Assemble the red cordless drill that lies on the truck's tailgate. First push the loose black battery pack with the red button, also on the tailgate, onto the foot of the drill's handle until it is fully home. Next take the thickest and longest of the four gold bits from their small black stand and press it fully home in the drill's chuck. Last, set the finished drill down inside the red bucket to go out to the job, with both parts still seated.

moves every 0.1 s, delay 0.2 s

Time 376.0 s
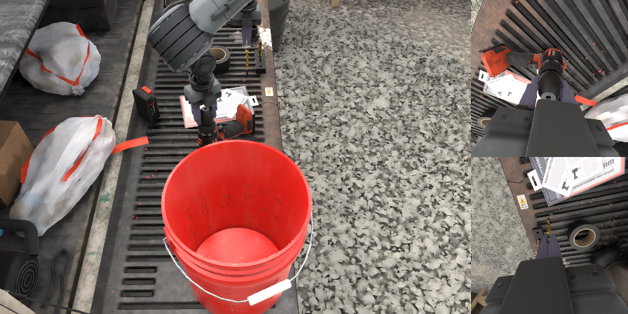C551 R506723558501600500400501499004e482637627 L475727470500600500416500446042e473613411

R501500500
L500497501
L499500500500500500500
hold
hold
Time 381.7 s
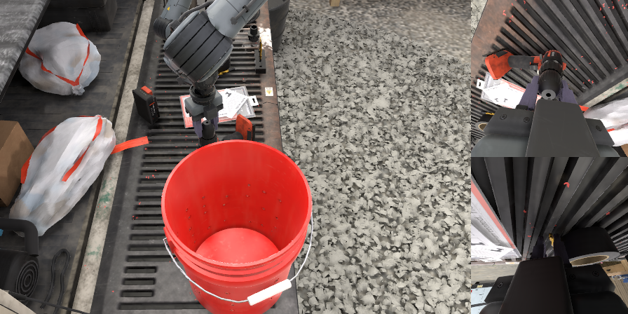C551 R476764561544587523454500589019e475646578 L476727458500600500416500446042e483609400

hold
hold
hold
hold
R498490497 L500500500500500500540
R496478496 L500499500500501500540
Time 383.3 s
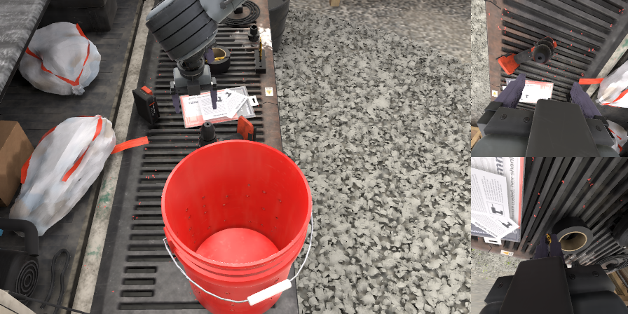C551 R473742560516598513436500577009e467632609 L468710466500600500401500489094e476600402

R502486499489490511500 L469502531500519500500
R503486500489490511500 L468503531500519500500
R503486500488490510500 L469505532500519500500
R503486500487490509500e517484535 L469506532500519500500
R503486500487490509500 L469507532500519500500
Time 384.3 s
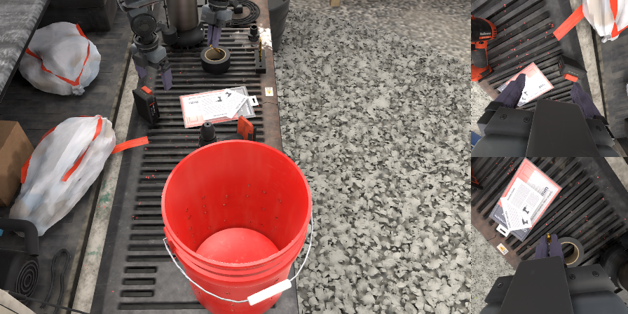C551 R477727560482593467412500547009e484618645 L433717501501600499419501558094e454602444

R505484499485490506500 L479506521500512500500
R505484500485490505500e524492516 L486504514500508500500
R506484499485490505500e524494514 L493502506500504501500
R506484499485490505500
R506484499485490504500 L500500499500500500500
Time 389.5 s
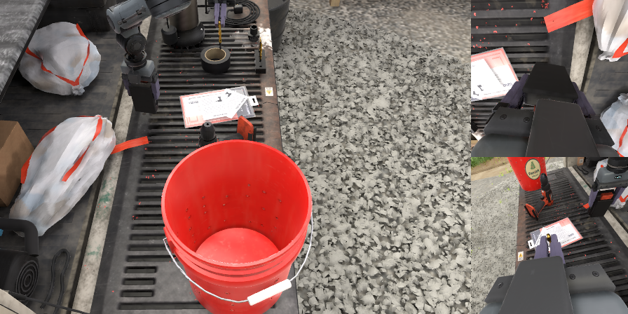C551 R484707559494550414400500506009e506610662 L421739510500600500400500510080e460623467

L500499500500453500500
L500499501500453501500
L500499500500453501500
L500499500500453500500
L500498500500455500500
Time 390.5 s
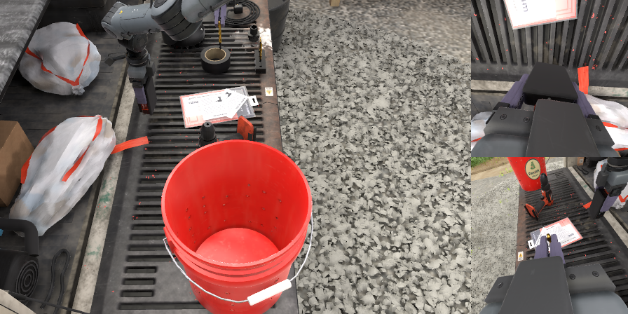C551 R484707559494550414400500506009e506610662 L423738511500600499492499400080e465633462

L518482509500482500500
L518481509500482500500
L517481508500482500500
L517481509500481500500e500500498
L518483510500481500500e496494499
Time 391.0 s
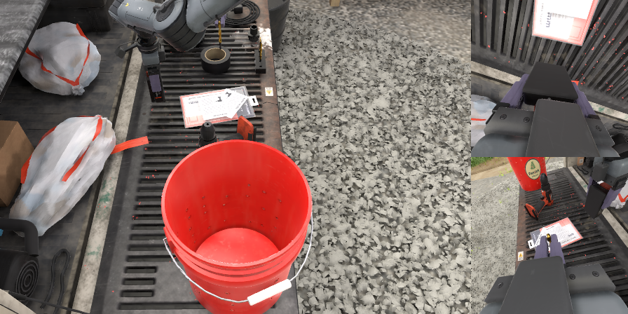C551 R484707559494550414400500506009e506610662 L432728515500600500525500403080e467635455

L522485512500482501500e494492501
L527489513499482501500e494493504
L531494515498483502500e494493510
L531497516498485502500e494493514
L525498513499488502500e495493514
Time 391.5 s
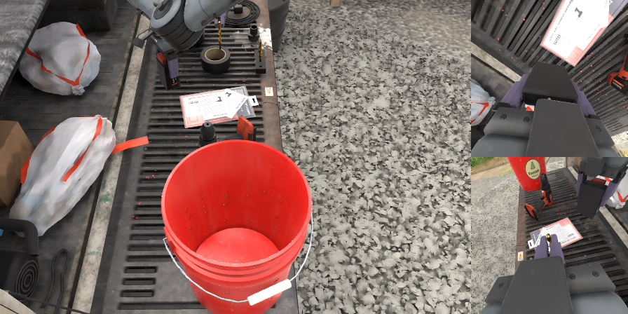C551 R483707559494550414400500506009e506610661 L442720520498600499555500416080e466633455

L517499508499492501500e495493511
L508499504499496500500e497495507
L502499501e499498503
hold
hold
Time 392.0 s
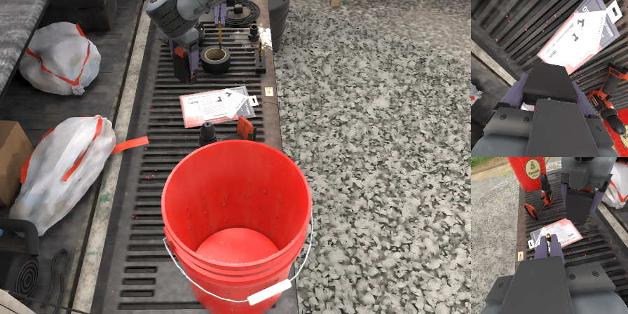C551 R484707559494550414400500506009e506609661 L455719527496600495572500431080e463630461

L500498500
B495504500
B485510500
B474517500
B465523500
B458528501
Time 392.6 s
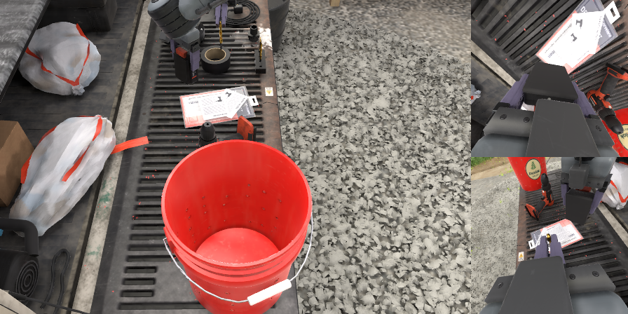C551 R486706558494550414400499506009e509609660 L457719525496600495572500431080e466630459

B452532501
B449535501
B448535500
B449534500
B452532500
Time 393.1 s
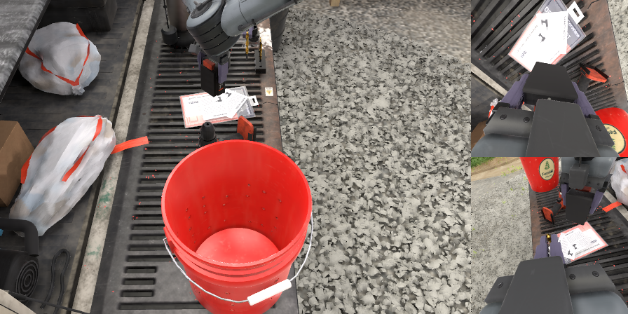C551 R510707542495550414400500506009e532609644 L482719509496600495572499431080e490630443

B457528501
B464523501
B473518500
B484511500
B494505500
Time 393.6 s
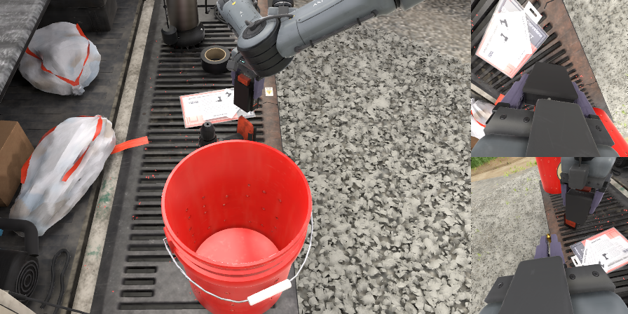C551 R536707525495550414400500506009e557609628 L508720492496600495572499431080e515630426

hold
hold
hold
hold
hold
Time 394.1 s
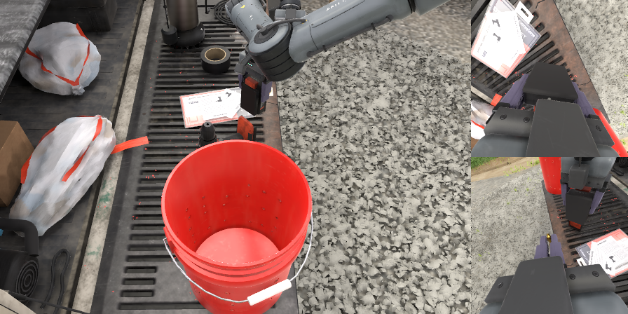C551 R539707522495550414400499506009e561609625 L511719490496600495572500431080e520630424

R488498501 L501502497501502502500
R476495502500501500500 L502505494503504503500e500499486
R468494502500501500500 L502506493504505504500e500498482
R465493503500502500500 L502506493504504504500e502500482
R463493504500502500500 L503508494503503503500
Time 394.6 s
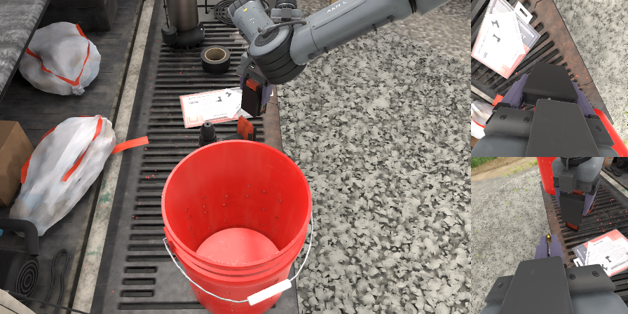C551 R534706523494550414400500507009e560609624 L512721488494600498570503429080e520630421

R463493504500502500500 L502510495502503502500
R462493503 L500511498502502502500
R462493503500501500500 L500510499
R463493503500502500500 L500506499500500500500
R463493504500502500500 L501502498
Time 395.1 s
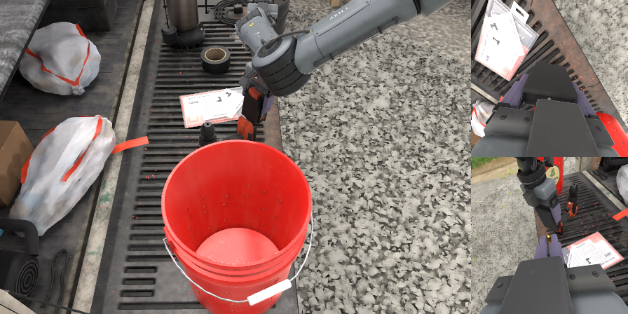C551 R514702524492550414400500509009e555608622 L513726486488599503565510425080e522632414

R463493504500502500500e484498492 L502500498
R463493503500502500500 L502500497
R463493503500502500500 L501501499499500499500
R465493503500502500500 L499503500497500497500
R471495503 L497506502495499496500
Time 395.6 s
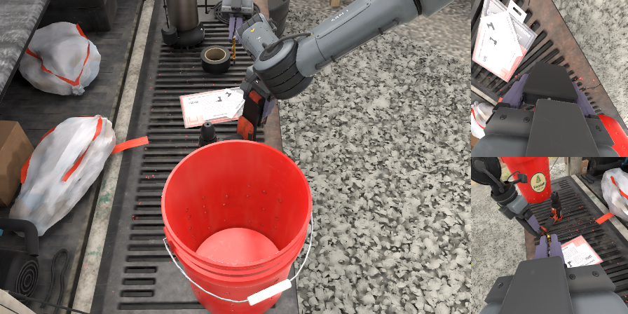C551 R494698526489550414401500513009e547607618 L514729485488599504565511425080e522633413

R479496502 L496509502495499496500
R490498501 L496514502497500497500
L496519501498500498500
R500500500 L497522500
L498523500
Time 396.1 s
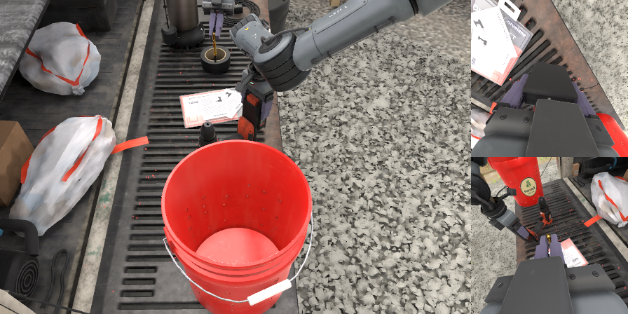C551 R481696527488550414401500514009e542608614 L512734485494600497566501425080e522634421

L499521499
L499516500
L499512500
L499510499
L499508500
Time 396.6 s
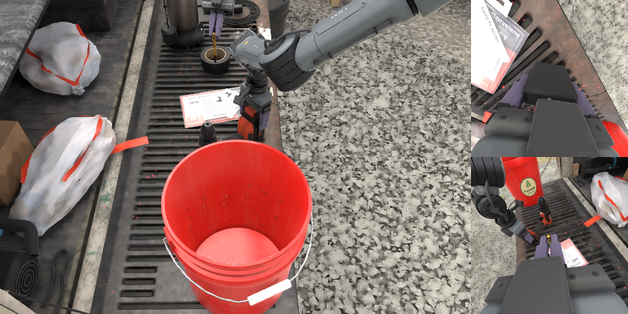C551 R481696527487550414401500515009e542608615 L511746485495600496566500425080e526638425

L499507500
L500509500
L500511500
hold
hold
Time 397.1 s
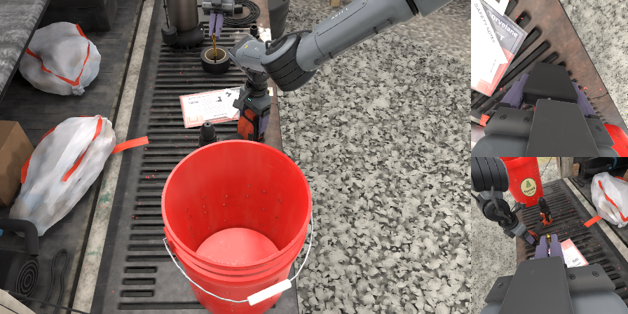C551 R481696527487550414401500515009e542608614 L511748485496600496566500425080e526639426

R500499501 L500507501
L500503501
L500499501
L500496501
L500495501
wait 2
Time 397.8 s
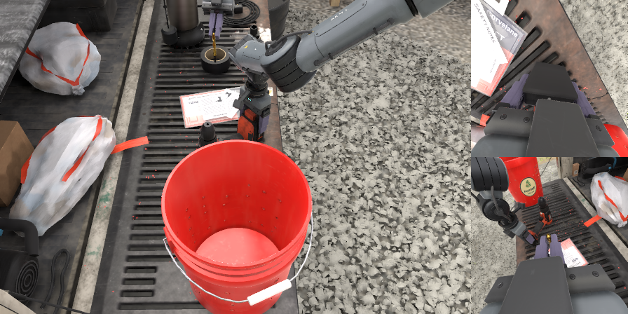C551 R480696527487550414401500515009e542608615 L511748485496600496566500425080e526639425

hold
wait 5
R499500501
hold
R499500500
hold
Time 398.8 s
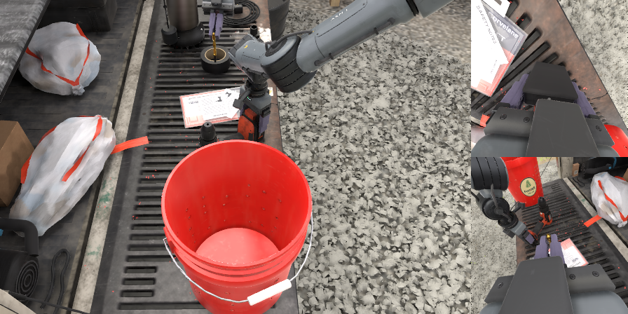C551 R481696527487550414401500515009e542608615 L511748485496600497566500425080e526639425

hold
L499499500
L499503500499500502514
hold
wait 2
L501499500
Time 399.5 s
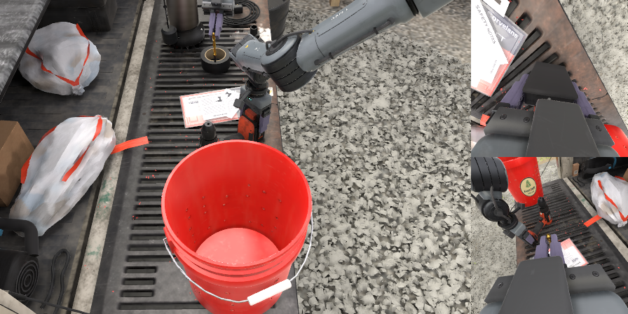C551 R480696527487550414401500515009e542608614 L511748485495600496567500425086e527639426

L501489500
L499477500
L495466496e488484489
L491459492
L482461484
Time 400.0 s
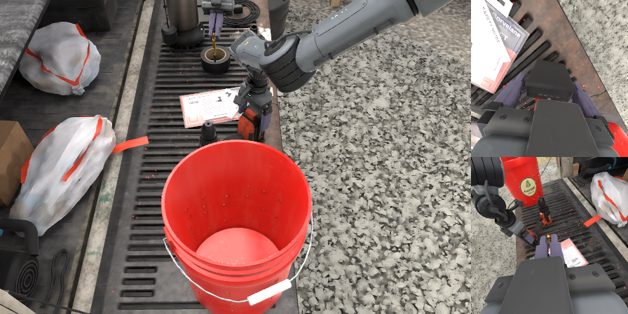C551 R480696527487550414401500515009e542608614 L511743485495600496566501425094e525638424

L474468477499500499500
L470471473
L468473473500500499481
L467477471
L467481470
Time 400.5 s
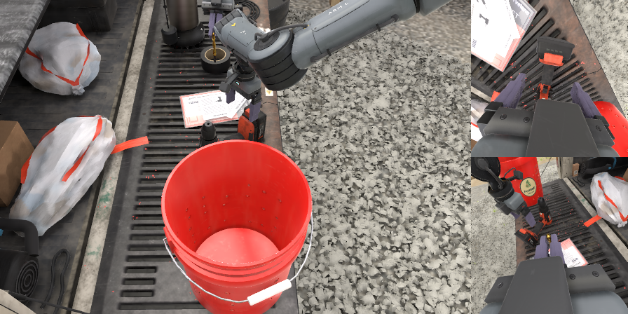C551 R480696527487550414401500515009e542608614 L500724476495600496566500425094e519626413

L468487471
L470493474
L477497480
L485499486
L493500494
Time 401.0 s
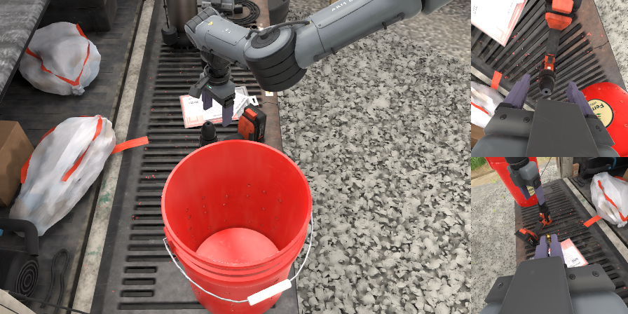C551 R480696527487550414401500515009e542608614 L483715460496600496566500425075e517618403

hold
L500500500
hold
hold
hold
hold
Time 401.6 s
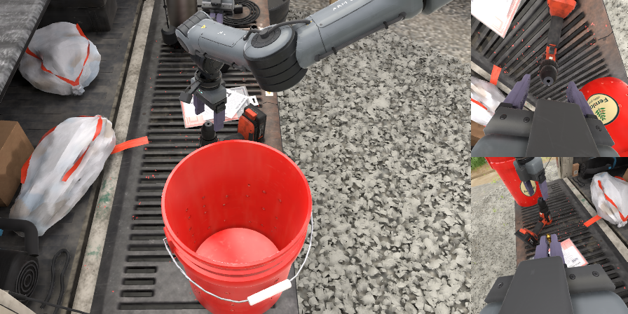C551 R480696527487550414401500515009e542608614 L479714456496600496566500425075e517617402

L499509500
L497518499
L498523499
L498524500
L499521499
L500516499
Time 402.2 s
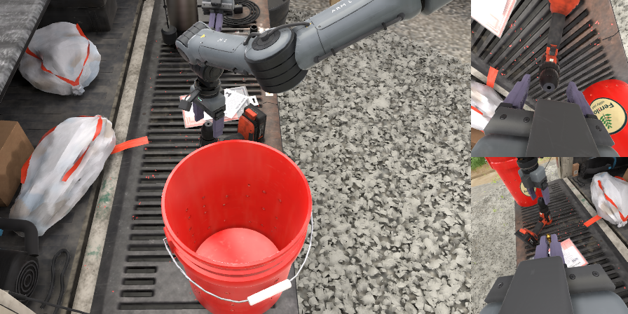C551 R480696527487550414401500515009e542608614 L478721456496600496566500425075e517620404

L499508500
hold
hold
L500500500500500500460
L500500500500500500460
L500500500500500500460
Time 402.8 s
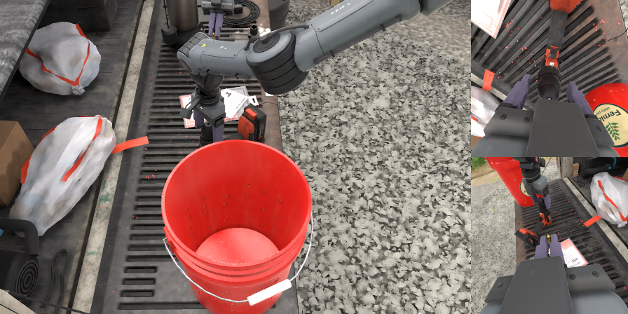C551 R480696527487550414401500515009e542608614 L477728456496600496566500425075e518623407

L500500500500500500460
L500500500500500500460
L500500500500500500460
L500500500500504500490
L500500500499522499490
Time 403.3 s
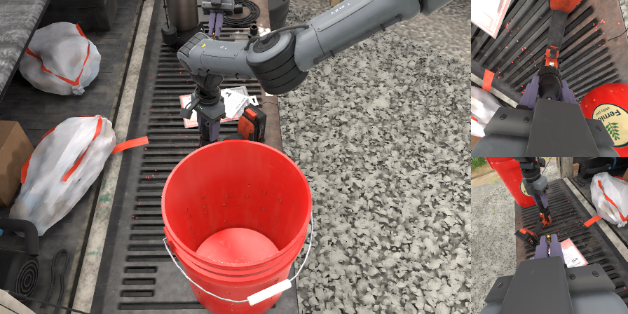C551 R480696527487550414401500515009e542608614 L477728456496600496566500425042e518623407

L500500500499541499490
L500500500498550498500e491484504
L500500500498552498500
L500500500498551498500
L500500500498551498500
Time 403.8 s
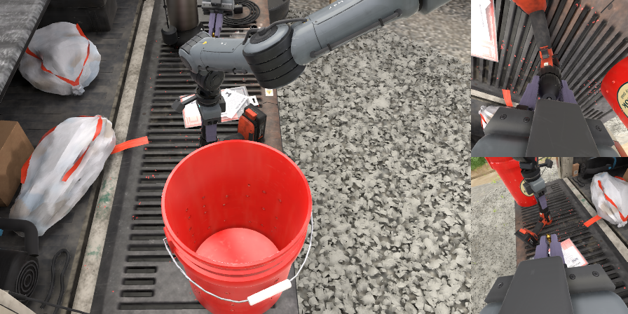C551 R480696527487550414401500515009e542608614 L477728456495600496521497402042e516619408

L500500500498552498500
L500500500498552497500
L500500500497551497500
L500500500497551498500e496491507
L500500500498551498500e499497501
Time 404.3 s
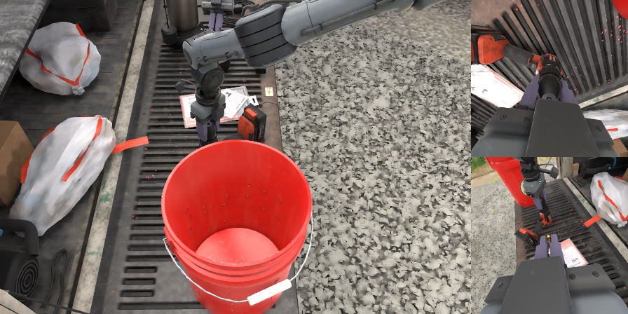C551 R480696527487550414401500515009e542608614 L477728456495600496430494429042e512611411

L500500500497551498500e500500501
L500500500497552498500e498497504
L500500500497552498500
L500500500497551498500
L500500500497548498500
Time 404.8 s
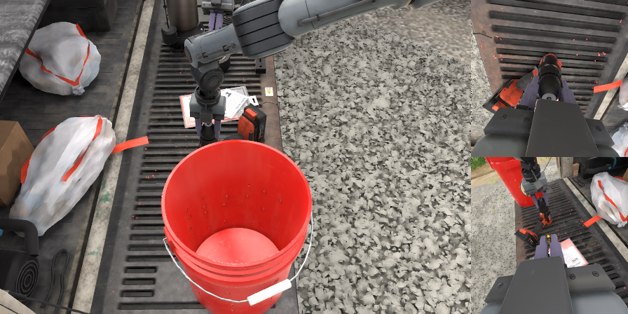C551 R480696527487550414401500515009e542608614 L477728456495600497402496519042e511608413

L500500500498530499500
hold
L500500500499501500500
hold
L500500500499500500534
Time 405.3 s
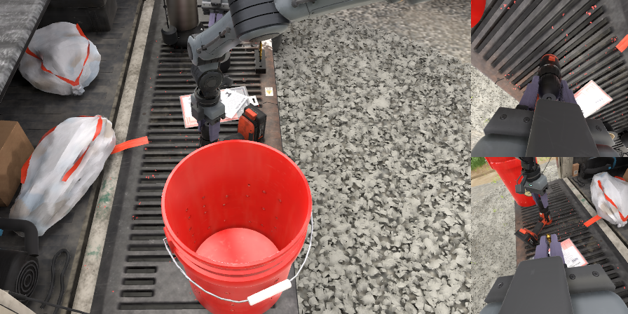C551 R480696527487550414401500515009e542608614 L477728456496600497433500575042e509603417

hold
hold
hold
hold
hold
L502499501
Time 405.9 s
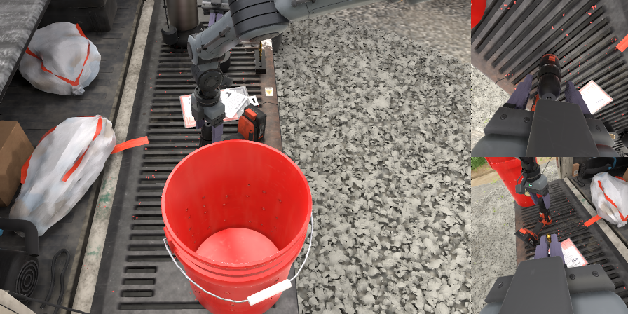C551 R480696527487550414401500515009e542608615 L477728456496600496434500575074e509603417

L510498508
R500500498 L520496517
R500499487 L534496524
R499497473499500501500 L544496525
R499495459e486505487 L550499521501500499500
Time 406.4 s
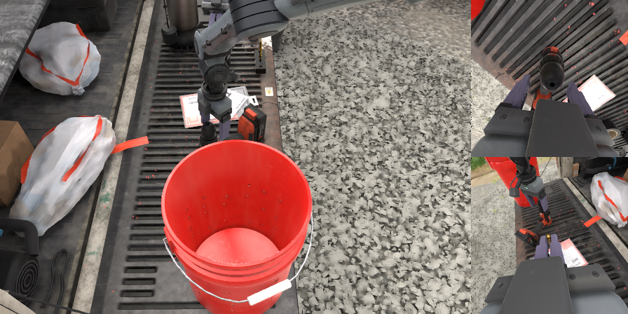C551 R480696526487550414401500515009e542608614 L484727461496600496433500575076e509602418

R499494450499500501500e483506483 L552502518502500498500
R499493446499501502500e482509480 L553503517502500498500
R499494445499501502500 L553502517501500498500
R499494446499500501500 L550502516501500498500
R499493446498500501500 L545502513
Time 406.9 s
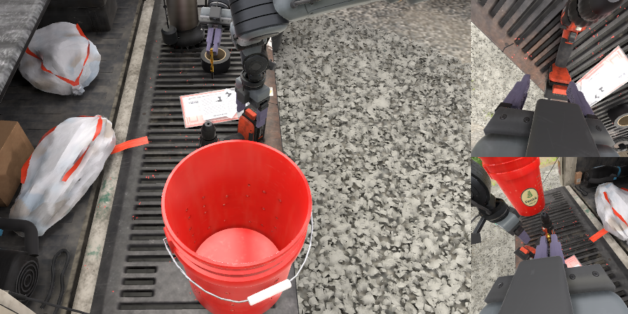C551 R480693501486548413401498515009e534612607 L512727472498600498433500575076e509605420

R499494446e481511470 L534502510501500499500e505517502
R499496446499500501500e481509467 L523502508e506519495
R498497448 L511501503e504512495
R499500454
R499501466
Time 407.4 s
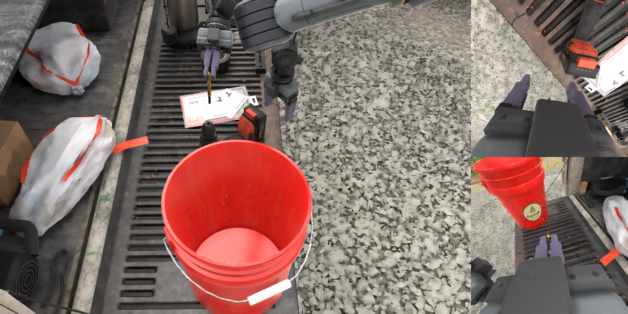C551 R479690474485546412401497515009e524618591 L530728478500600500433500575076e511613422

R500501477
R500501489
R500500497
hold
hold
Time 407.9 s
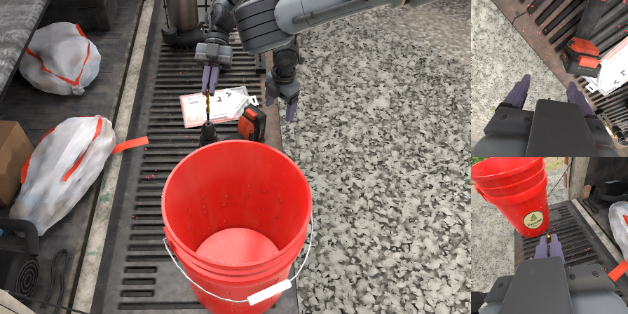C551 R479690457485546412401496515009e520622578 L531728478500600500433500575076e512614422

hold
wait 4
R500504500
R500507500
R500508500
R500507500
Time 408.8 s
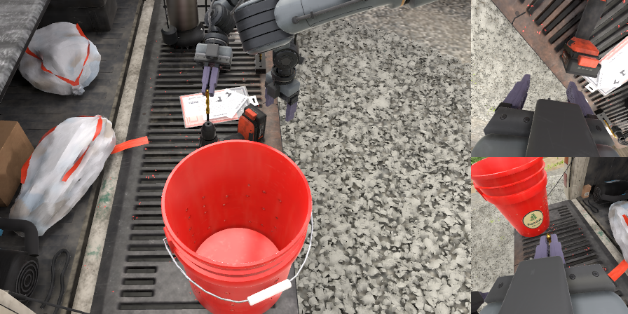C551 R479691458485546412401496515009e520623578 L531728478500600500433500575076e512614422

R500506500
R500505500
R500504500
R500505500
R499506499
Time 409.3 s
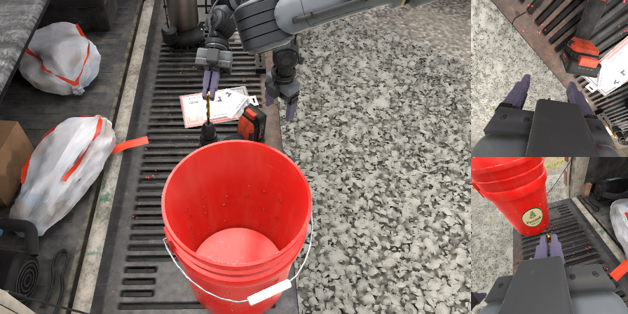C551 R479695458485546412401496515009e521625577 L531728478500600500433500575076e512614422

R499508499
R500508500
R500508500
R499509500
R500508500
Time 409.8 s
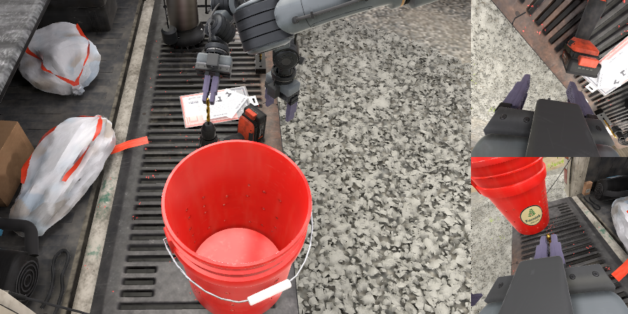C551 R479699457485546412401496515009e521627575 L531728478500600500433500575076e512614422

R500507501
hold
hold
R501507500502501500538
Re498498497
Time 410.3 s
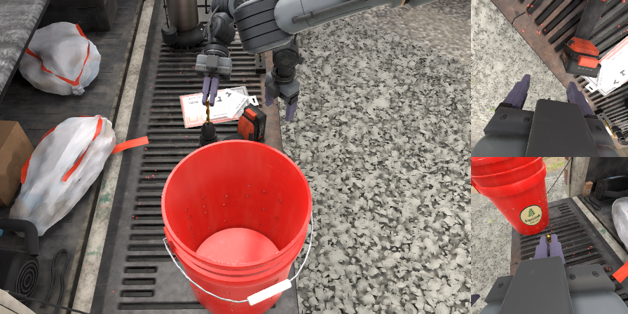C551 R479700457485544412401496515009e522628575 L531728478500600500433500575076e512614422

hold
hold
hold
L500499500
R499499500
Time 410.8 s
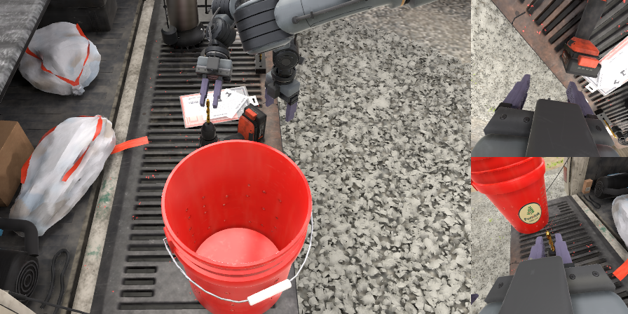C551 R479702457485546412401496515024e521628574 L531728478500600500433500575076e512614422

hold
R500499502
R502496510
R503492520
R504489533501500500500
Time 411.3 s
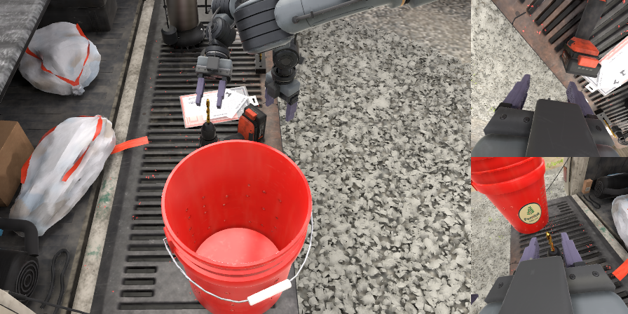C551 R479701458485546412401496515047e521627574 L531728478500600500433500575076e512614422

R505487541502500500500 L499500500
R505488545504500499500 L491501500
R504490546506500499500e508475533 L480503499
R502491547507500499500 L471504497499500501500
R502491548508500499500 L466504497498500502500
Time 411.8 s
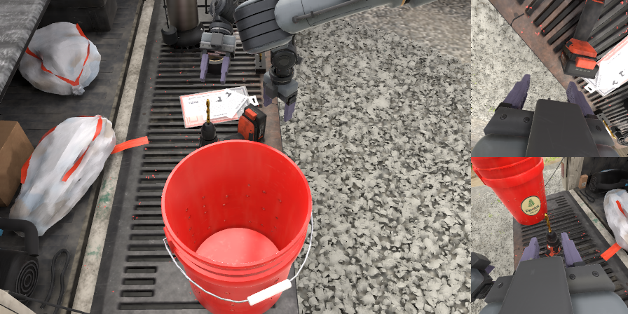C551 R481695478485550415401496516047e525620591 L528728478500600500434500575076e512613422

R503492548508499498500 L465504497
R503492547508499498500 L464504497499500501500
R502492543507500499500e514478522 L465504497499500502500
R503494538506500499500e513481518 L469504498499500502500
R502495528504500499500e509486512 L476503498499500501500
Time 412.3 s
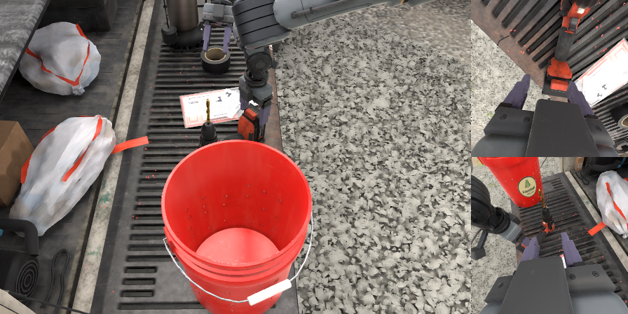C551 R482690502486561422401496515047e532607607 L511730476498600497434501575076e511611423

R501497518503500499500e507492508 L483502498
R500498509e504497504 L492501499
Re501499501
L500500500
hold
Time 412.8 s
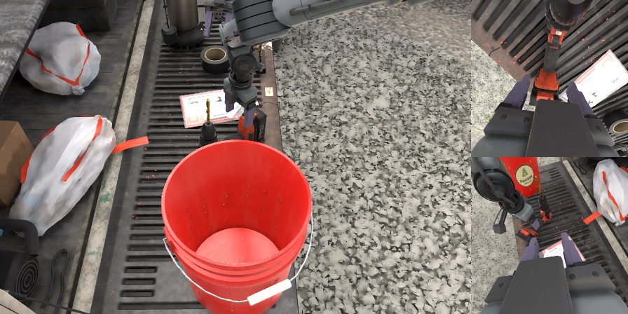C551 R483688516486567427401496515047e537600613 L500732476496600496434500575076e511611425

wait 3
L494509494500500501492
L487519488
L485526485
L485530487
L490532491
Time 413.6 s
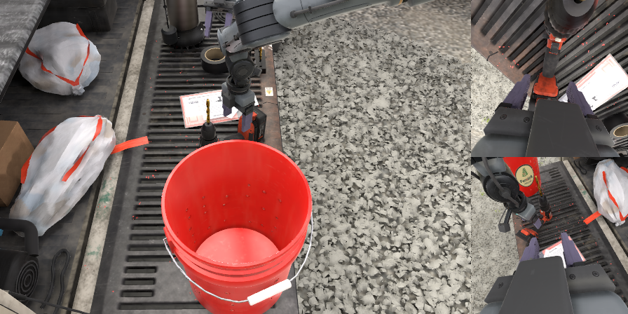C551 R483688516486567427401496515047e537600613 L497736473495600496434500575076e511613425

L495531495
L497531497
L496529497
L495520496
L493511494
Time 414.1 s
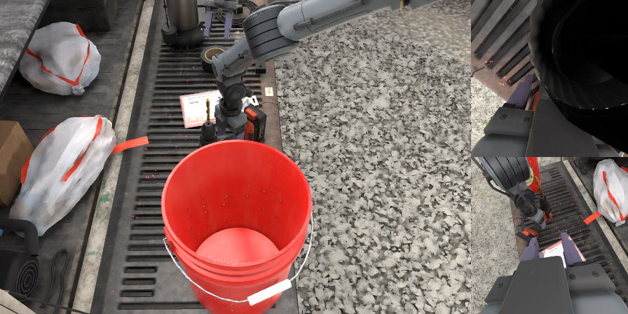C551 R483688516486567427401496515047e537600613 L492753468496600496434500575068e517625430

L494504495
hold
hold
L500500500500500500460
L500500500500500500460
L500500500500500500460
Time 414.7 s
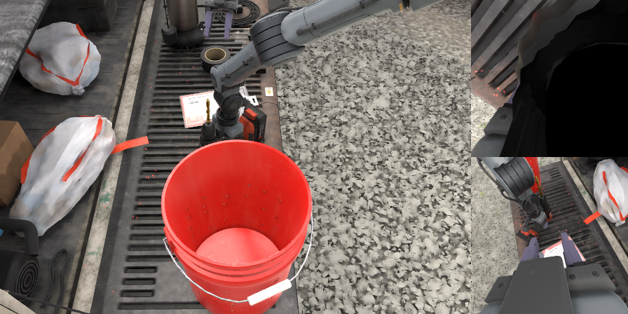C551 R483688516486567427401496515047e537600613 L490759466495600496434500575068e520630433

hold
L500500500500500500460
L500500500500500500460
L500500500499500500462
hold
hold
